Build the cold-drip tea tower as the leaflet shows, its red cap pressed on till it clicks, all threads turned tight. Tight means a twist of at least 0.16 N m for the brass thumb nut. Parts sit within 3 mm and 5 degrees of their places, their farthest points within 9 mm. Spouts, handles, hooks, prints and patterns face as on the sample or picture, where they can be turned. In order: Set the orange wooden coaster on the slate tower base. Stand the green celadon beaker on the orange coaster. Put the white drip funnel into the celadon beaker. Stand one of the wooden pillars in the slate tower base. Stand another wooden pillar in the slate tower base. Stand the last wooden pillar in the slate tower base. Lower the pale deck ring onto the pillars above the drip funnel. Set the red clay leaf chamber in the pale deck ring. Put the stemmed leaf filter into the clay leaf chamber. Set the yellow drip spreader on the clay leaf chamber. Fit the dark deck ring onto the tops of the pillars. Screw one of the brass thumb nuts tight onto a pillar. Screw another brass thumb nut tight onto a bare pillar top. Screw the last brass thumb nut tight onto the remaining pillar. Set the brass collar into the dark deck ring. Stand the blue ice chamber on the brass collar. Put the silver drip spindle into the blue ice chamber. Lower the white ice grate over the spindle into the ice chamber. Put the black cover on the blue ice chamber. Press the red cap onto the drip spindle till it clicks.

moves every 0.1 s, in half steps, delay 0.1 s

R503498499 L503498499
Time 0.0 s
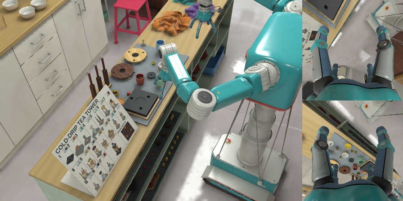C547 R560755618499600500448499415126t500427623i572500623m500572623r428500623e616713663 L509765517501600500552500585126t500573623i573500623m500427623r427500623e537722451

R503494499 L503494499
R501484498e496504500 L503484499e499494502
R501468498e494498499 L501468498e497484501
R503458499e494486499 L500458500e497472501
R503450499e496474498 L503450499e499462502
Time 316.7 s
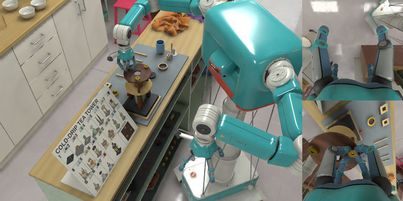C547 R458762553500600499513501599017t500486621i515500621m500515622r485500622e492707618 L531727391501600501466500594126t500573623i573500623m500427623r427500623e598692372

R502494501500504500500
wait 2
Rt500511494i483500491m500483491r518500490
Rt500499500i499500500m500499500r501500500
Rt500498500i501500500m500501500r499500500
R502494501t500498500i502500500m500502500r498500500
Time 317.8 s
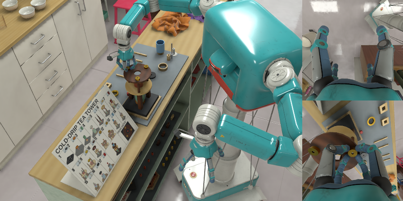C547 R458762553500600499515501599026t500480621i519500622m500520622r480500622e492707618 L531727391501600501466500594126t500573623i573500623m500427623r427500623e598692372

Rt500490501
hold
hold
hold
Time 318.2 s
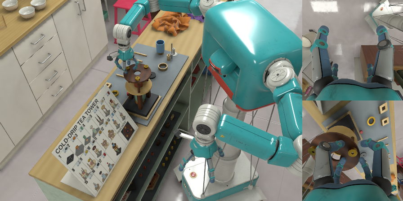C547 R458762553500600499515501599055t500466623i534500623m500534623r465500623e492707618 L531727391501600501466500594126t500573623i573500623m500427623r427500623e598692372

R502484501500498500500
R502462501m500501500
R497444503500496500500
R486438507500492500500
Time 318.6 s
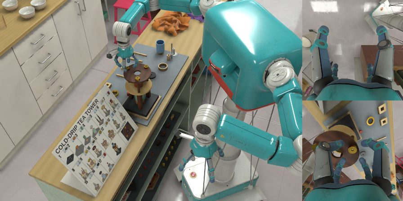C547 R458757554500600499514501599056t500465623i535500623m500535623r465500623e492705618 L531727391501600501466500594126t500573623i573500623m500427623r427500623e598692372

R468464519500488500500
R447516532500482500500
R433556539500478500500
R431570540500476500500
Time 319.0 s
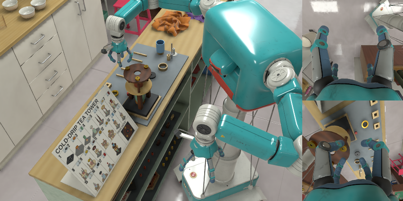C547 R449755558500600499503501600056t500465623i535500623m500535623r465500623e492703617 L531727391501600501466500594126t500573623i573500623m500427623r427500623e598692372

R438576539500478500500
R446584534499480502500
R458594526501484503500
R471600518501488503500
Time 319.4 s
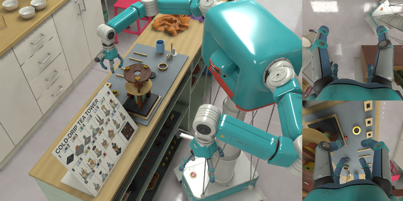C547 R436772566500600499488501599056t500465623i535500623m500535623r465500623e491710614 L531727391501600501466500594126t500573623i573500623m500427623r427500623e598692372

R484604511e501546472
R494604504e503546468
R500604500499498502500e504552465
R502608501e506558457
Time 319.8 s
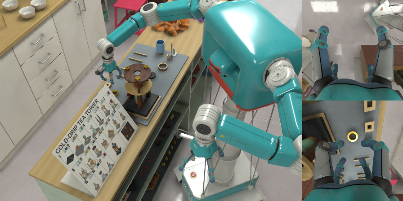C547 R432795567499600499484501599056t500465623i535500623m500535623r465500623e491720607 L531727391501600501466500594126t500573623i573500623m500427623r427500623e598692372

R502594501
R503570499
R503542499
hold
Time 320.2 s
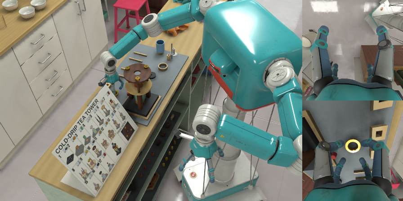C547 R432814567499600499483501599056t500465623i535500623m500535623r465500623e493732597 L531727391501600501466500594126t500573623i573500623m500427623r427500623e598692372

hold
hold
hold
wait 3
R499510502
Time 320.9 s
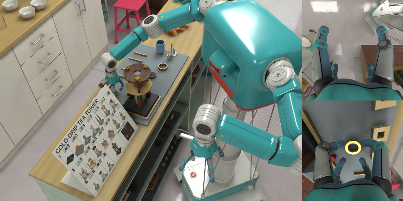C547 R432815567499600499483501599056t500465623i535500623m500535623r465500623e493732597 L531727391501600501466500594126t500573623i573500623m500427623r427500623e598692372

R499524502500502500500
R502528501
R502524501
R502512501
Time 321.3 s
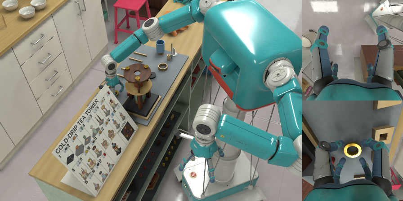C547 R432819567499600499484501599056t500465623i535500623m500535623r465500623e493734593 L531727391501600501466500594126t500573623i573500623m500427623r427500623e598692372

R502502501
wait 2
Rt500504500i497500500m500496500r504500500
Rt500505500i496500500
Rm500496500r504500500
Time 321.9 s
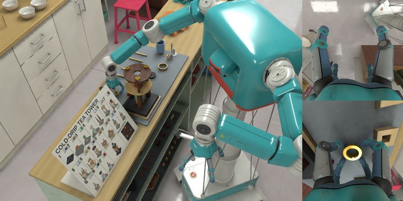C547 R432821568499600499484501599055t500466623i535500623m500535623r465500623e493735591 L531727391501600501466500594126t500573623i573500623m500427623r427500623e598692372

Rt500505500i496500500m500496500r504500500
Rt500505500i496500500m500496500r504500500
Ri496500500m500496500r504500500
Rt500505500i496500500m500496500r504500500
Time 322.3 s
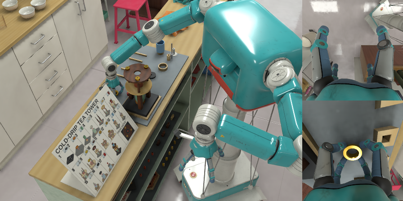C547 R432821568499600499484501599044t500472623i530500623m500530623r470500623e493735591 L531727391501600501466500594126t500573623i573500623m500427623r427500623e598692372

Rt500499500i496500500m500501500r504500500
Rt500501500i501500500m500499500r501500500
Rt500507497i491500497m500490497r509500497
Rt500515494i482500493m500480492r518500493
Rt500518492i475500489m500474489r524500489
R502494501i477500489
R500474500m500476489
R499450502
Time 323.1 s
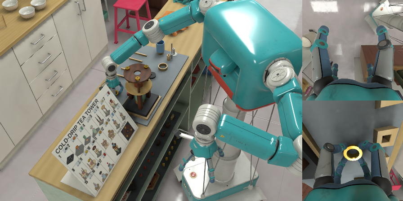C547 R432821568499600499484501599039t500475623i526500622m500527623r474500623e493735593 L531727391501600501466500594126t500573623i573500623m500427623r427500623e598692372

R499422502i478500490
R502402501
R502390501e489440552
R502388501
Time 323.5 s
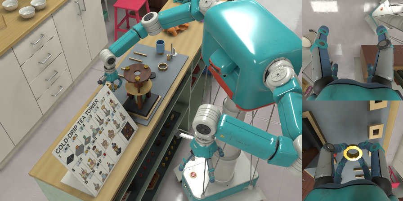C547 R432806568499600499484500599039t500475623i526500622m500527623r474500623e492728601 L531727391501600501466500594126t500573623i573500623m500427623r427500623e598692372

R502390501
R502390501
R507390499501494498500
R514390493501484498500
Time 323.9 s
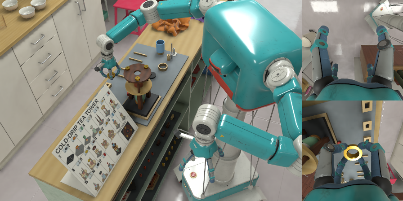C547 R432780568499600499483500599039t500475623i526500622m500527623r474500623e491714611 L531727391501600501466500594126t500573623i573500623m500427623r427500623e598692372

R529398484500462500500
R544406478498442499500e504452526
R558428471498424499500e504458521
R568448464500412500500
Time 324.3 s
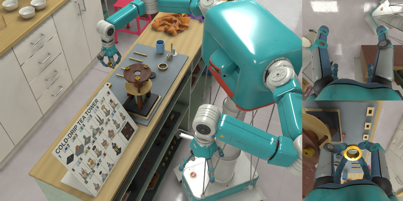C547 R438762565499600499459500591039t500475623i526500622m500527623r474500623e491706615 L531727391501600501466500594126t500573623i573500623m500427623r427500623e598692372

R571468461500406500500
R571474461500406500500
R572480464501406498500
R570480463501406498500
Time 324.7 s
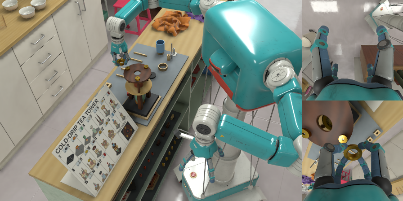C547 R455754556499600499407499538039t500475623i526500622m500527623r474500623e492701618 L531727391501600501466500594126t500573623i573500623m500427623r427500623e598692372

R571486461498406499500
R565496465498414499500
R544518478500442500500
R524534491500472500500
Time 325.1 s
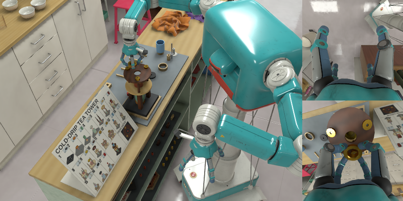C547 R469753548499600499404499474039t500475623i526500622m500527623r474500623e492702617 L531727391501600501466500594126t500573623i573500623m500427623r427500623e598692372

R511528496500490500500
hold
hold
hold
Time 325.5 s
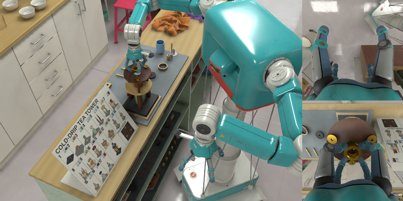C547 R470758547499600499406499466039t500475623i526500622m500527623r474500623e492704617 L531727391501600501466500594126t500573623i573500623m500427623r427500623e598692372

hold
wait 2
R503506503
R505518504
R505522504
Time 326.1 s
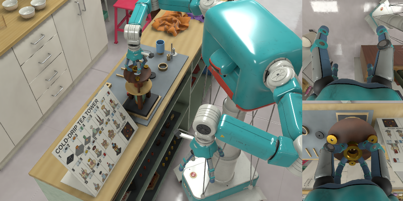C547 R470759548499600499406499467039t500475623i526500622m500527623r474500623e492705617 L531727391501600501466500594126t500573623i573500623m500427623r427500623e598692372

R504518502
R502510501
hold
hold
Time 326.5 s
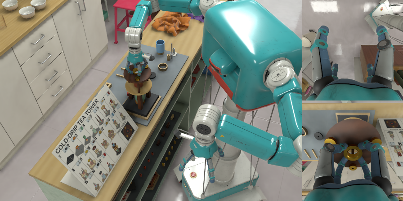C547 R471763548499600499406499467039t500475623i526500622m500527623r474500622e492707617 L531727391501600501466500594126t500573623i573500623m500427623r427500623e598692372

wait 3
R500498500
hold
hold
Rt500513495i483500493m500482493r518500493
Rt500504498i494500498m500494498r506500498
Rt500499500i501500500m500501500r499500500
Rt500498500i502500500m500502500r498500500
Rt500497500i503500500m500503500r497500500
Rt500496500i504500500m500504500r496500500
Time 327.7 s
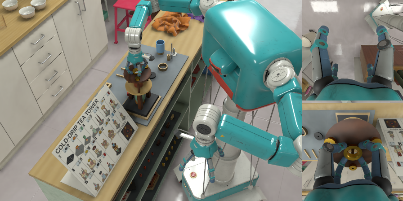C547 R470763548499600499406499467044t500473623i529500623m500529623r472500623e492707617 L531727391501600501466500594126t500573623i573500623m500427623r427500623e598692372

Rt500494500i505500500m500505500r494500500
Rt500493500i503500500r495500500
Rt500494500i502500500
Rt500498500
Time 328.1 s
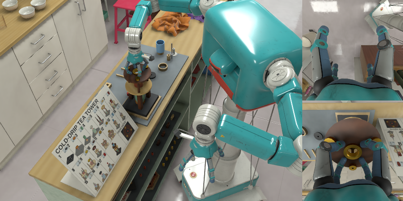C547 R470763548499600499406499467054t500466623i533500623m500533623r467500623e492707617 L531727391501600501466500594126t500573623i573500623m500427623r427500623e598692372

R502496501t500501500
R502484501
R502472501
R502466501m500499500
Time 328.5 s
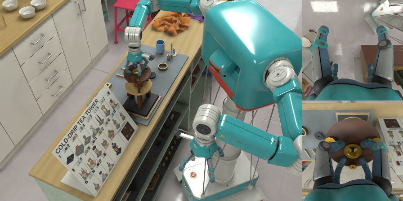C547 R470761548499600499406499467055t500466623i533500623m500534623r466500623e492706617 L531727391501600501466500594126t500573623i573500623m500427623r427500623e598692372

R502468501
R500478500
Re498488499
hold
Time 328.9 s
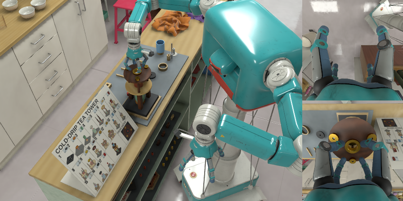C547 R470756548499600499406499467054t500466623i533500623m500533623r466500623e492704617 L531727391501600501466500594126t500573623i573500623m500427623r427500623e598692372

hold
R503474508t500495500i506500500m500505500r495500500
R505458519t500493500i508500500m500508500r493500500
R513474551
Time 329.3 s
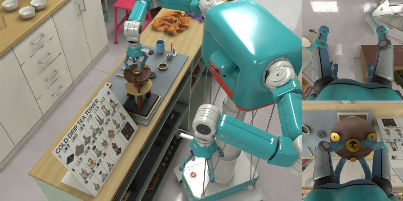C547 R470753549499600499406498467058t500464623i535500623m500535623r464500623e492702618 L531727391501600501466500594126t500573623i573500623m500427623r427500623e598692372

R521508583
R527528599
R527538599
R528540597
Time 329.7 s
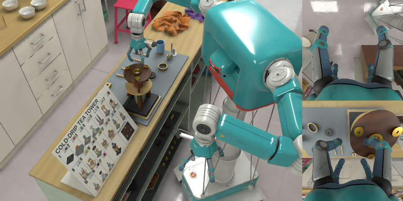C547 R475755566499600499406498467068t500460623i540500623m500541623r460500623e501698631 L531727392501600501466500594126t500573623i573500623m500427623r427500623e598692372

R528540597
R526542601
R526542601
R527542599
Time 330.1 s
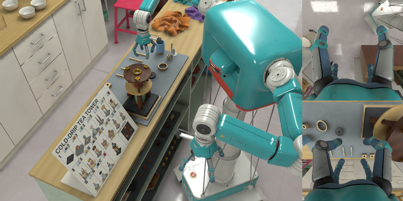C547 R480765587499600499406498467068t500460623i541500623m500541623r459500623e516692645 L531727391501600501466500594126t500573623i573500623m500427623r427500623e598692372

R528540597501498498500
R527540599
R527540599500500500500
R526540596
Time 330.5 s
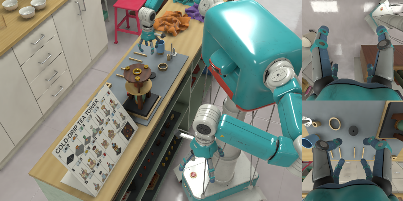C547 R487775610499600499406499466068t500459623i541500623m500541623r459500623e531681651 L531727391501600501466500594126t500573623i573500623m500427623r427500623e598692372

R526540596
R528540597
R528540597
R528542597
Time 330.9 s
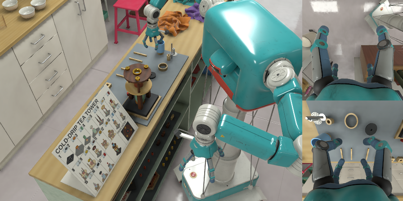C547 R491783628499600499406499466068t500459623i541500623m500541623r459500623e535677652 L531727391501600501466500594126t500573623i573500623m500427623r427500623e598692372

R527542599
R528540597502498501500
R526538592
R522532575
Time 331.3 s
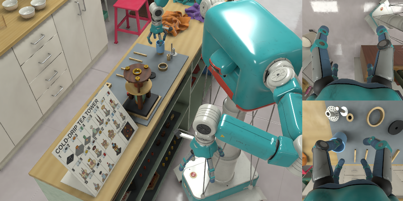C547 R497793649499600500406499466068t500459623i541500623m500541623r459500623e536678653 L531727391501600501466500594126t500573623i573500623m500427623r427500623e598692372

R516522555
R509510530
hold
hold
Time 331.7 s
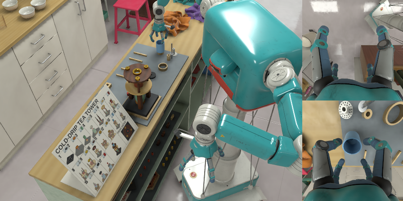C547 R499797659499600500406499466068t500459623i541500623m500541623r459500623e536681654 L531727391501600501466500594126t500573623i573500623m500427623r427500623e598692372

R501498498
hold
hold
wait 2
R504514500498500499500
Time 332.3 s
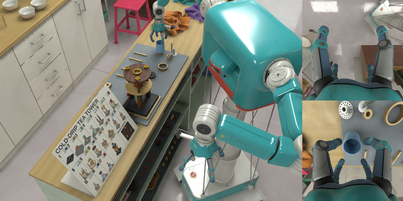C547 R499797659499600500406499466068t500459623i541500623m500541623r459500623e536681654 L531727391501600501466500594126t500573623i573500623m500427623r427500623e598692372

R506530501498502499500
R506538501
R503532499
R501518498
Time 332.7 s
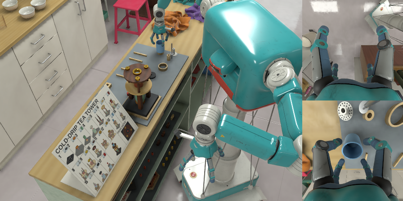C547 R500803659499600499406499466068t500459623i541500623m500541623r459500623e535686654 L531727392501600501466500594126t500573623i573500623m500427623r427500623e598692372

R500506500
hold
hold
R502496501t500504500i496500500m500496500r504500500
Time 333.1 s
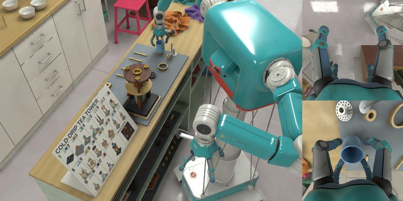C547 R500805658499600499406499466068t500459623i541500623m500541623r459500623e534688654 L531727391501600501466500594126t500573623i573500623m500427623r427500623e598692372

Rt500505500m500495500r505500500
Ri495500500
Rt500504500i496500500m500495500r505500500
Rt500504500i496500500m500496500r504500500
Rt500504500i496500500m500495500r504500500
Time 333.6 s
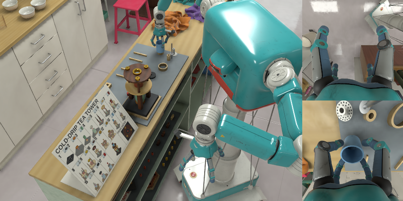C547 R500805659499600499406499466057t500465623i536500623m500536623r465500623e534688654 L531727391501600501466500594126t500573623i573500623m500427623r427500623e598692372

Rt500504500i496500500m500496500r504500500
Rt500504500i496500500m500496500r504500500
Rt500499500i496500500m500501500r499500500
Rt500501500i499500500m500499500r501500500
Rt500508498i490500498m500489497r511500497
Rt500515495i481500493m500479493r521500493
R500496500t500518493i475500490m500474490r526500490
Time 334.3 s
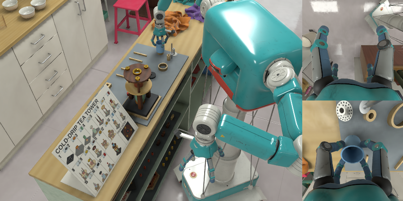C547 R500805659499600499406499466051t500468623i532500623m500532623r467500623e534688654 L531727391501600501466500594126t500573623i573500623m500427623r427500623e598692372

R500480500
R500462500m500476490
R501446498
R501432498498500499500
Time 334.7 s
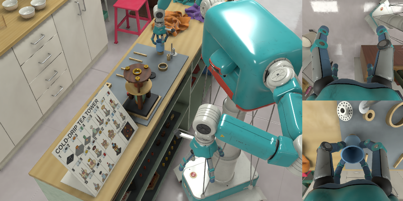C547 R500802659499600499406499467048t500470623i530500622m500531623r469500623e535685654 L531727392501600501466500594126t500573623i573500623m500427623r427500623e598692372

R501414498
R499402491
R494404469
R486416446e528448486
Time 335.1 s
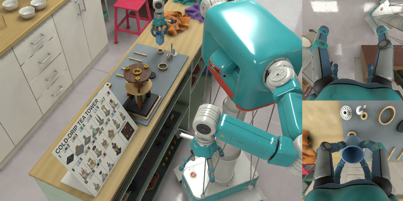C547 R500785658499600499406499466048t500470623i530500622m500531623r469500623e540671651 L531727392501600501466500594126t500573623i573500623m500427623r427500623e598692372

R480436426
R474452413
R475460406
R474460404
